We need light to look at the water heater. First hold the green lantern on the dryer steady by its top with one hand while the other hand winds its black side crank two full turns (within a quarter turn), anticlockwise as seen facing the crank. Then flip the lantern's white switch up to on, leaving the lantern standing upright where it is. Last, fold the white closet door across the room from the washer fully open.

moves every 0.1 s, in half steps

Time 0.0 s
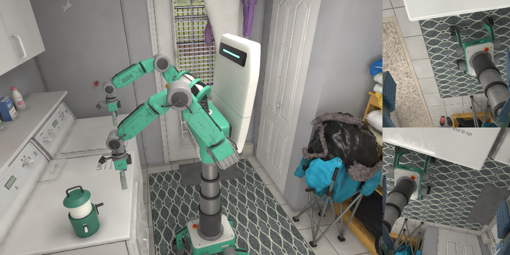C528 R376665585500600500476500597116e454584611 L414685470500600500476500597116e486585476

R504500499 L502502498
B502503500
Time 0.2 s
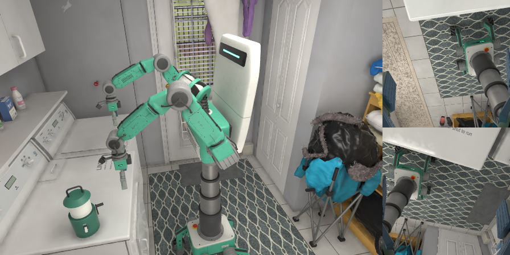C528 R377664585500600500476500597116e454584611 L414685470500600500476500597116e486585476

L504502500 B506513500
B512525500
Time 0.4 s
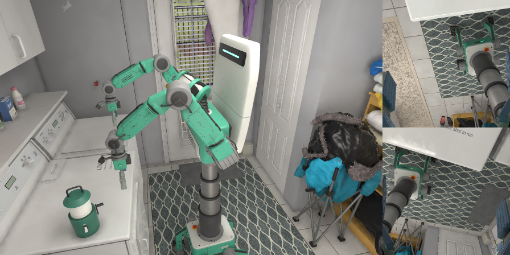C528 R376665584500600499476501597116e453584608 L413684469500600499476501597116e485585474

R502500486 B518537500
B523547501
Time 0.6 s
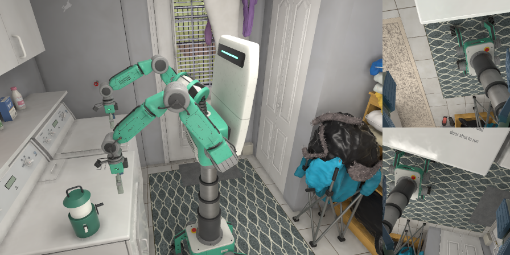C528 R373665575500600499476501597116e452584600 L411684460500600499476501597116e484585465

B526555501
B528557500
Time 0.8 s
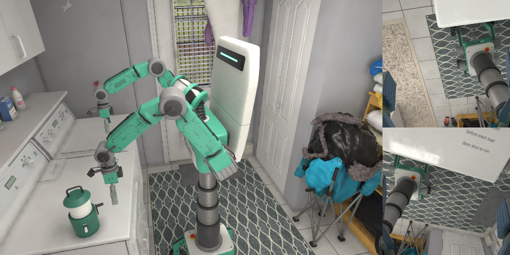C528 R371665559500600500475500597116e449584586 L409685444500600500475500597116e482585452

B528556500
B526552501
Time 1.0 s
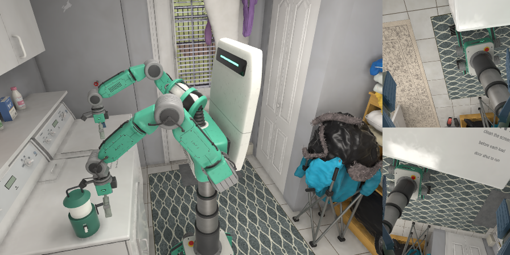C528 R369664544500600501475499597116e447584573 L407685430500600501475499597116e479585439

B523546501
B520538500
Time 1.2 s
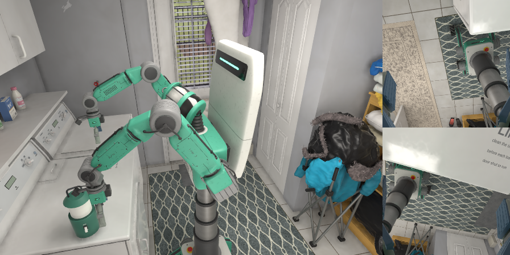C528 R366664534500600500475500597116e444584563 L404685420500600501475499597116e477585429

R502504514 B514527500
B507515501
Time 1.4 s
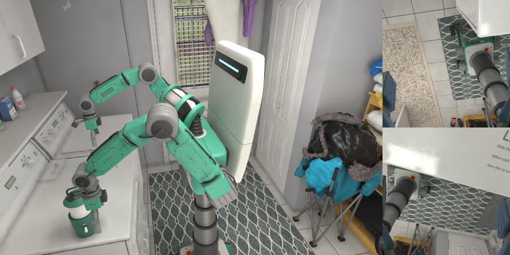C528 R365664528500600501475500597116e442584557 L403685414500600501475499597116e475585423

hold
hold
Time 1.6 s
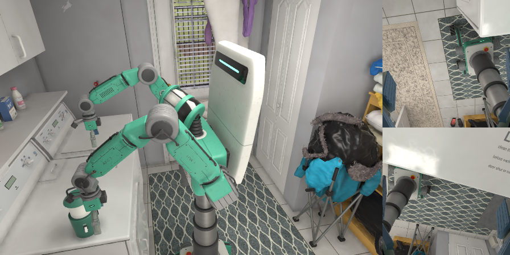C528 R365664528500600500475500597116e442584556 L403685414500600500475500597116e475585422

hold
hold
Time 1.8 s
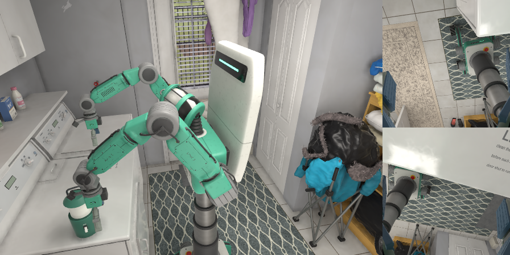C528 R365665531500600499475501597116e442584557 L403684416500600500475500597116e475585422

hold
L503504488
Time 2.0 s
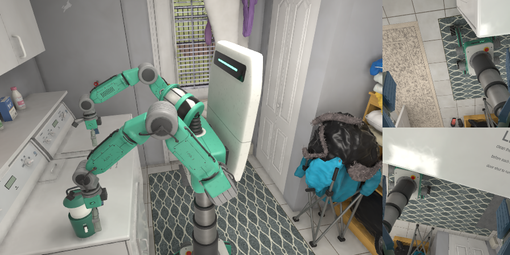C528 R364665530500600500475500597116e442584556 L403685416500600500475500597116e475585421

hold
hold
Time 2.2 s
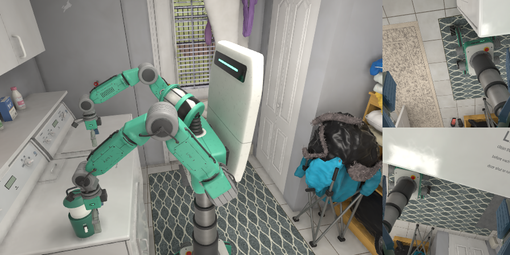C528 R365665529500600500475500597116e442584555 L403685414500600500475500597116e475585421

hold
hold
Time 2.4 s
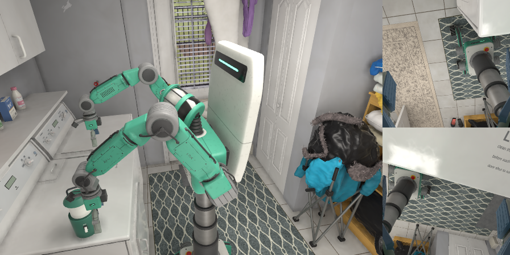C528 R365664529500600500475500597116e442584555 L403685414500600500475500597116e475585421

R510518481497498510495 L491498511502510502500 B500500500
R521536458494496517487 L479496520501520506500
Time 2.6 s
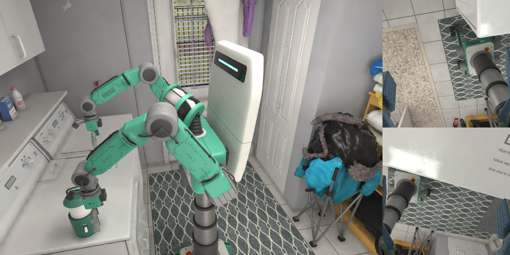C528 R366667527496600498474501597116e443583555 L401684416499600501480499598116e475585420

R530552437491494525500 L472494527503528508500
R533558428488492531479 L468492530505532509496
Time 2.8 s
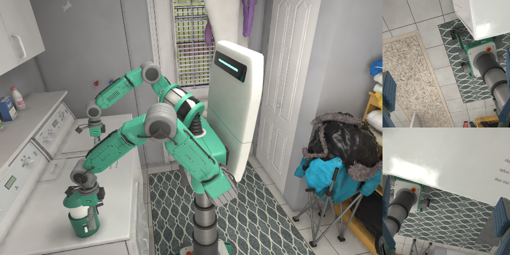C528 R369673520487599495472501596101e446582552 L398684419496600502490498600116e474586419

R534562424488490533500 L464492532505534509500
R534562424488492535493 L462492534505536511494
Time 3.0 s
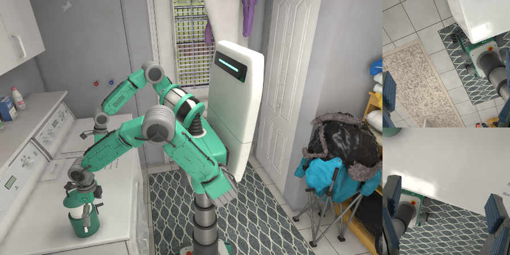C528 R372679512475596490468502595091e449581549 L394683423494600504503496600112e472587418

R534564422486492534500 L461492536505536511500
R536564422486492533492 L463492536505536511500
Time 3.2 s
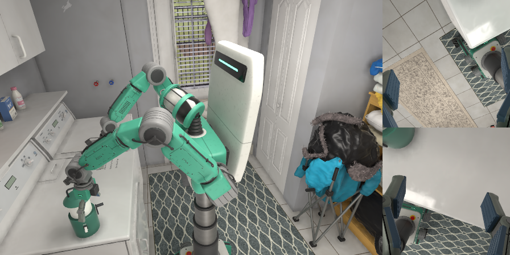C528 R375686504464592484466503594084e452581543 L389682426491599507517495598110e470589416

R536562424486490533500 L464492534505534511500
R533558430488490531500 L466492532505532509500
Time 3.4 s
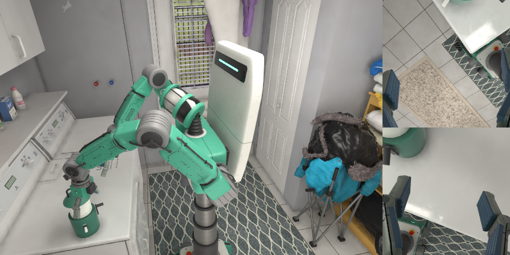C528 R379692496454586479462502592080e454582536 L385680430488599510529494595110e468590415

R522538454492494519500 L479496520503520506500
R510516481497498508500
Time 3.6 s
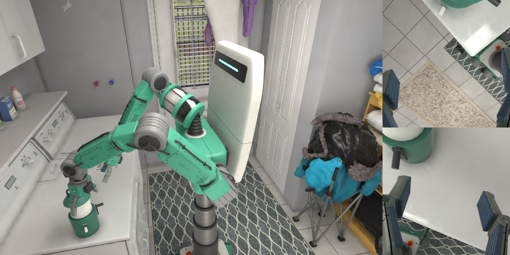C528 R381696492450583477460502592080e455585529 L383680431487599511535494593110e467592414

L502500502
L503500504500500500500
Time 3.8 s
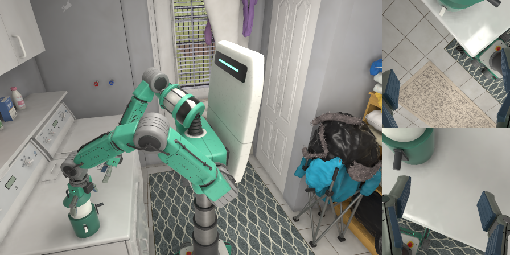C528 R381695491450583477461502592080e456585528 L383680431487599511535494593110e467592413

hold
hold
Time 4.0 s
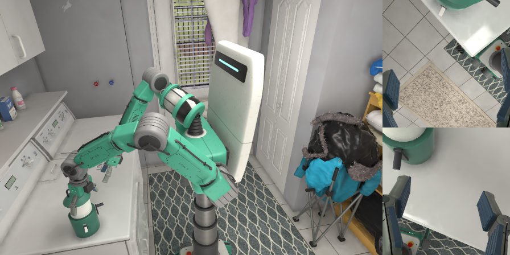C528 R381695492450583476460502592080e456585528 L383680432487599511535494593110e467592414

hold
hold
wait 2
